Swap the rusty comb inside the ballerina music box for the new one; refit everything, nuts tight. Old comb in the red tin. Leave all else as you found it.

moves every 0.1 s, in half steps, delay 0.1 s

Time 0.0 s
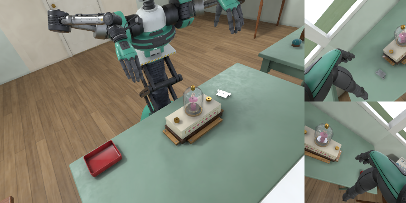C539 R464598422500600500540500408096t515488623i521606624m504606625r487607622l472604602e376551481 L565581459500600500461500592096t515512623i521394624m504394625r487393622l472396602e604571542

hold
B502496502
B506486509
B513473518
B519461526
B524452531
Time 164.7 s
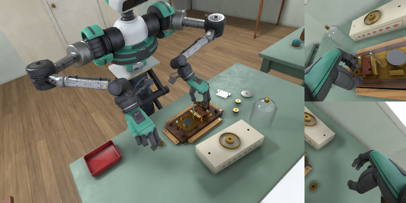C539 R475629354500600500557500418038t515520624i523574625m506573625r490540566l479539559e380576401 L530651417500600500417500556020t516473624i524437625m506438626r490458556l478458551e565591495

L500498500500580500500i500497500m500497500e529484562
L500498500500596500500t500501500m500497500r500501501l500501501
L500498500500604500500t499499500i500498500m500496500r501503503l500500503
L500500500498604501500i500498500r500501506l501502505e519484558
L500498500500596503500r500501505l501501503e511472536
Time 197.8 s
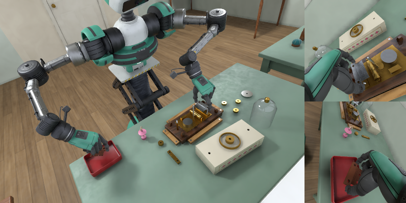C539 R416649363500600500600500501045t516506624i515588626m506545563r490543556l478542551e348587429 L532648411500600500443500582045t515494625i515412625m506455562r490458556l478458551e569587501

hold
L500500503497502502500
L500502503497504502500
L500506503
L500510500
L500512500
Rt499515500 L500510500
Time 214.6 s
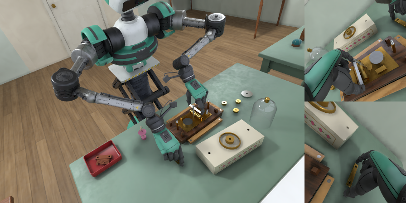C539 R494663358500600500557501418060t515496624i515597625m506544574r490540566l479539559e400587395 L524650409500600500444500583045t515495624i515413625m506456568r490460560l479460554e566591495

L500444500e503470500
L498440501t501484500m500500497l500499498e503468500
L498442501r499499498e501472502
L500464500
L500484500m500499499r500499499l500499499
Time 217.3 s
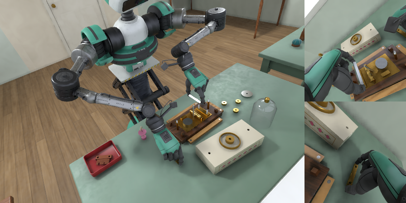C539 R494663358501600500556499417045t515506625i515588626m506544570r490540563l479539557e400587395 L524635409500600500444500583046t515495624i515414625m506455563r490457556l478458551e566584496

Rt500508500i501491500m500500497r500500497l500500498
R500504500t500498500i500501500m500500497l500500498
R500506500t500497500i500502500m500501499r500501499l500501499
Rm500500502r500501501l500500501
Rm500500505r500500503l500499503
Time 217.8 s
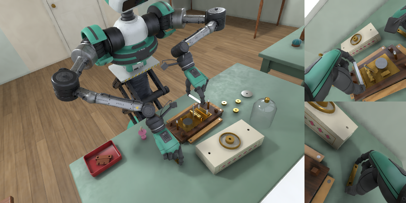C539 R494663358501600500556499417047t515504625i515588626m506544566r490540559l479540553e400588395 L524635409500600500444500583046t515495624i515414625m506455563r490457556l478458551e566583496

hold
Rm500500503r500500503l500499503
Rt500501500i500499500m500500502 L501498502
R498504501t500506500i500495500m500500501 L511490512496500505500
R498502501498498501500t501512500i501489500m500500498r500500498l501501498 L524484527491500511500
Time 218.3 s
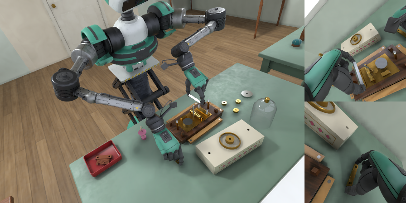C539 R494663358501600500556499417048t515503625i515589626m506544571r490541563l478539557e400588395 L524635409500600500444500583046t515495624i515414625m506455563r490457556l478458551e566584496

Rt501514500i501486500m500500497r500500497 L543488548487500519500
Rm500500497l501501498 L559496566484500526500
Rt500515499i501487499m500500497r500500497l500501498 L566504576482500527500
Rm500500497l500500498 L567508578481500528500e514508659
Rm500500497r500501497l500500498 L566510576481500528500e498498656
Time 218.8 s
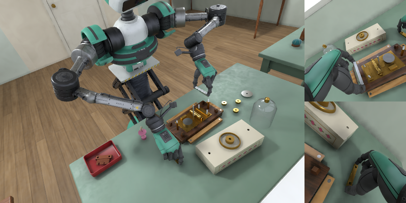C539 R494663358500600499556499417046t515505625i515587626m506544568r490541560l479540555e400588395 L535633422483598488444501583046t515495624i515414625m506455563r490457556l478458551e574587522

R499500498500502500500 L567512578481500528500
R496482498m500501498r500501498l500501498 L564520577482500530500
R490460497500500500500 L563526575482502530500
R475432493 L560540571482502530500
R459416490i500487500m500501499r499501499l500501499 L554552562481500528500
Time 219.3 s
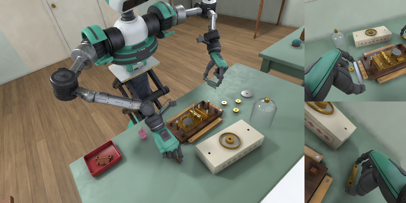C539 R493659358500600499556499417046t515505624i516587625m506545564r490542557l478541552e398586395 L551638441458586472444500583046t515495624i515414625m506455563r490457556l478458551e569586559

R450410489e446464514 L540560546483500524500
R448414488503498500500 L524560527485500520500
R452422487 L513554511490500514500
R458432488 L505542504495498506500
R465446493 L500524500
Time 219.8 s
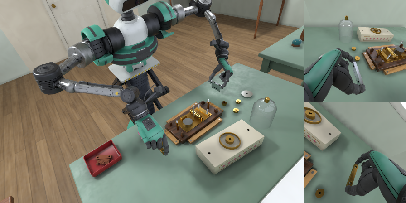C539 R481638355500600500557499418046t515506624i515588625m506546563r490543556l478542551e385579399 L560652451442571461444500583046t515495624i515414625m506455563r490457556l478458551e565586568

R475460496 L498508501500500500500
R486476498
hold
hold
hold
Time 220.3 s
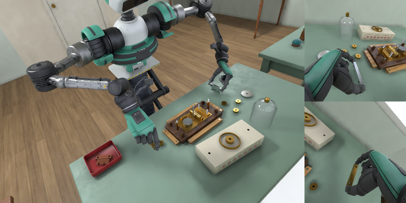C539 R475629354500600500557500418046t515506624i515588625m506546563r490543556l478542551e380577401 L560655451442571460444500583046t515495624i515414625m506455563r490457556l478458551e565587567

hold
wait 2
L498498501
hold
hold
L504504502
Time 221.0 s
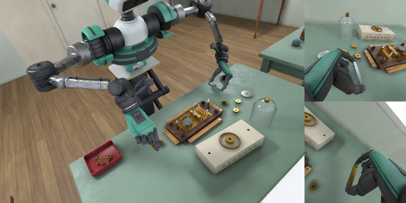C539 R475629354500600500557500418046t515506624i515588625m506546563r490543556l478542551e380577401 L559655451442571460444500583046t515495624i515414625m506455563r490457556l478458551e565587567

L509508506
L513508511
L516504513
L520502515
L522502514
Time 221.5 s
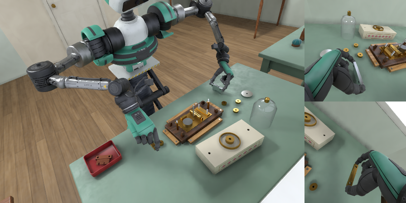C539 R476629354500600500557500418046t515506624i515588625m506546563r490543556l478542551e380577401 L561656452442571460444500583046t515495624i515414625m506455563r490457556l478458551e565587568

L523502515
L522502517
L520502515
L522504514
L519508513
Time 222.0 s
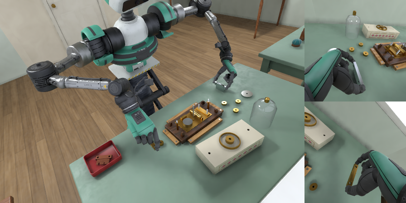C539 R476629354500600500557500418046t515506624i515588625m506546563r490543556l478542551e380577401 L568657457442571460444500583046t515495624i515414625m506455563r490457556l478458551e564586569

L519510513
L515514511
L514516510
L511516509
L510514507
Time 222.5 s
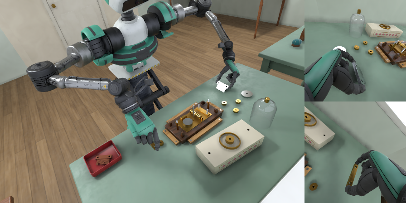C539 R475629354500600500557500418046t515506624i515588625m506546563r490543556l478542551e380577401 L572660460442571460444500583046t515495624i515414625m506455563r490457556l478458551e564586569

L506514505
L502510503
L502506503
hold
hold
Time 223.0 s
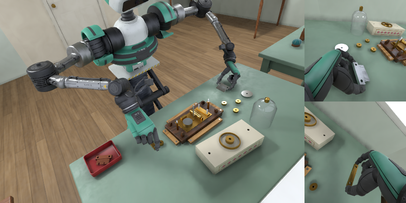C539 R475629354500600500557500418046t515506624i515588625m506546563r490543556l478542551e380577401 L574663461442571460444500583046t515495624i515414625m506455563r490457556l478458551e564587568

hold
hold
L500502500
L500504500
L500506500
L500506500
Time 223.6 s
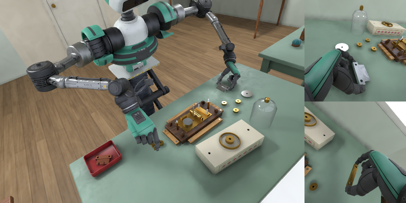C539 R475629354500600500557500418046t515506624i515588625m506546563r490543556l478542551e380577401 L574664461442571460444500583046t515495624i515414625m506455563r490457556l478458551e564587568

L500498500
hold
hold
hold
hold
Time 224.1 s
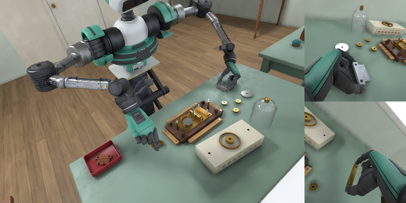C539 R476629354500600500557500418046t515506624i515588625m506546563r490543556l478542551e380577401 L574664461442571460444500583046t515495624i515414625m506455563r490457556l478458551e565587568

hold
L498500501t501486500i501513500
Lt500494500i500505500
Lt500501500i500499500
hold
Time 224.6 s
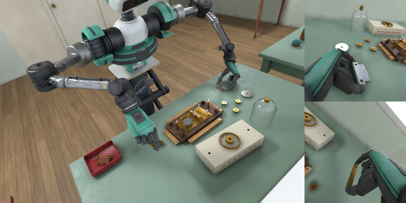C539 R475629354500600500557500418046t515506624i515588625m506546563r490543556l478542551e380577401 L574664461442571460444500583046t515496624i515413625m506455563r490457556l478458551e565587568

Lt500502500i500499500
Lt500502500i500498500
L497498500507500490500t500505500i500495500m500500501
L494494499515502480500t500507500i500492500m500501505r500501502l500501501
L493492497518502473500i500494500m500500506r500502506l501502505
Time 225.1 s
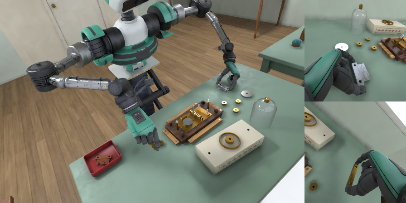C539 R476629354500600500557500418046t515506624i515588625m506546563r490543556l478542551e380577401 L574664461445575463444500583053t515500624i515408625m506455563r490457556l478458551e564587568

L495492496518502473500t500502500m500500506r500501505l500502504
L496492498518500473500t500499500m500500506r500501503l500500504
L498494497518500470500m500501505r500502503l500501504
L496496498520500469500r500502503l501501504
L495498496520500469500r500501503
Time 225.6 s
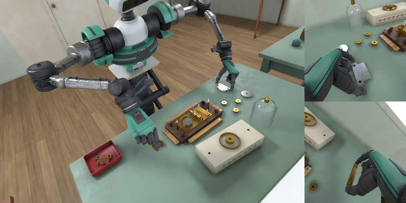C539 R475629354500600500557500418046t515506624i515588625m506546563r490543556l478542551e380577401 L573663461465591477445500584058t515503624i515403625m506456573r490460563l478461558e564585569

L495498496520500469500
L497498495520500469500r500499501
L497496495520500469500r500499501
L495498496520500469500r500499501
Rt499513500i501486500 L496498498516500474500
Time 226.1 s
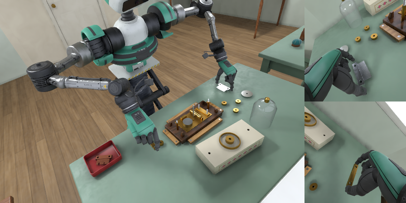C539 R475629354500600500557500418046t515506624i515588625m506546563r490543556l478542551e380577401 L573663460492599494445501584058t515503624i515403625m506457574r490460565l479461559e566587566

hold
hold
hold
Rt501514500 Lt500497500i500503500
L497500500t500496501i500505501
L494502499t500498500i500502500
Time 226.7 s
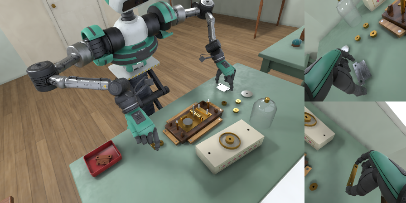C539 R476629354500600500557500418046t514505624i515587626m506546563r490543556l478542551e380577401 L573663461500600499445501584057t515502624i515404625m506457574r490460566l479461559e567588563

L496504501501500502500
L498508501
L500510500
Rt502514500 L500510500
L500500500
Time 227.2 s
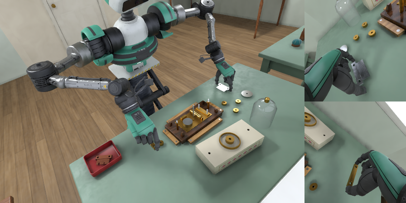C539 R475629354500600500557500418046t514505624i515587626m506546563r490543556l478542551e380577401 L572664460500600500445500584054t515501624i515406625m506457574r490460566l479461559e567589562

L500500503
L501500502
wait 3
L500502500
L500504500
hold
hold
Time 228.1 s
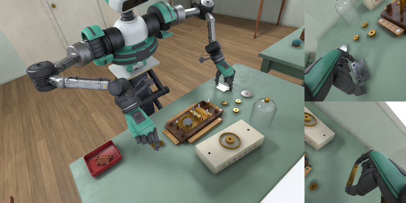C539 R475629354500600500557500418046t515505624i515587626m506546563r490543556l478542551e380577401 L572664460500600500445500584054t515501624i515406625m506457574r490460566l479461559e567589562

Lt500495500i500506500
L501502502
Lt500494500i500506500
Lt500494500i500507500
Lt500494500i500507500
L498502501502498499500t500494500i500507500
hold
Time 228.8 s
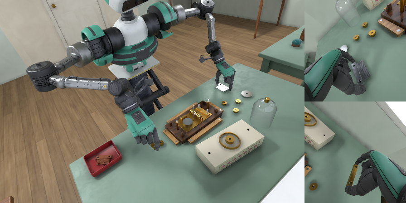C539 R475629354500600500557500418046t515505624i515587626m506546563r490543556l478542551e380577401 L572664460499600500445500584047t515497624i515412625m506457574r490460566l479461559e567588562

L500500500500500500500t500490501i501511501m500500498r500500498l500499498
L498484497t501484500i502517500m500500497r500500497l501500497
L491464491m500500497l501500497
L476448470m500500497r500500497l501500498
L459444448m500500497r500500497l500500498
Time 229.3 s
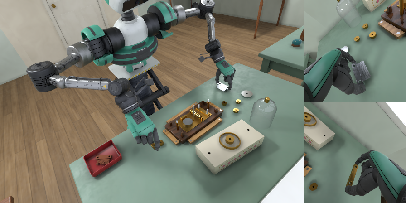C539 R476629354500600500557500418046t515505624i515587626m506546563r490543556l478542551e380577401 L571661460500600500445500583045t515495624i515414625m506457571r490460563l479461557e567588562

L445446433m500500497l500500498
L441452427m500500497r500500497l500500498
L440458425500498500500
L439460423t501484500m500500497r499499497l500499498e517512400
L437462425e510506397
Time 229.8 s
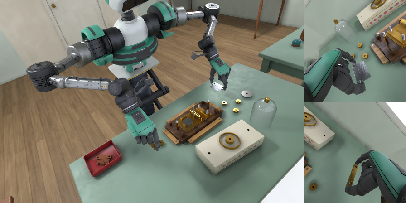C539 R476629354500600500557500418046t515505624i515587626m506546563r490543556l478542551e380577401 L558648443500600500445500583045t515495624i516414625m506457567r491460559l479461554e573592545

L439462423e503506397
L439466423i500516499m500499498r500499499l500499499e495506396
L437470422e488506396
L439486428497498500500e480506402
L445502436r500498499l500499499e477508416
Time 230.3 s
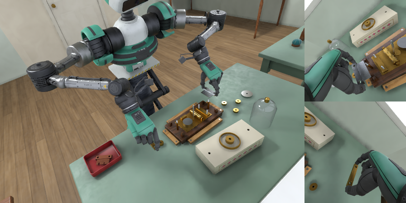C539 R475629354500600500557500418046t515505624i515587626m506546563r490543556l478542551e380577401 L544640425500600500444500583045t515495625i515414625m506456563r490459557l478459552e573594518

L459526453e479514439
L475542468
L488544486
L497534495
L500518500
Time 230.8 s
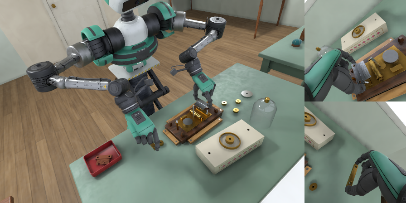C539 R475629354500600500557500418046t515505624i515587626m506546563r490543556l478542551e380578401 L533646412500600499443501583045t515495625i514414625m506456563r490457556l478458551e568598504

hold
hold
L501500502496502505500
L503500500493504510500
L504502502490504514500
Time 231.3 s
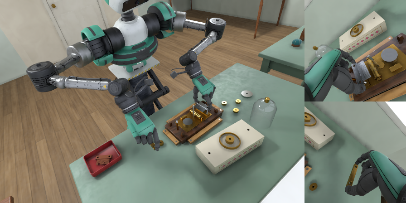C539 R475629354500600500557500418046t515505624i515587626m506546563r490543556l478542551e380578401 L533648411499600498444501583045t515495625i514414625m506456563r490457556l478458551e568599504

L502502503490504514500
hold
L500500500
hold
hold
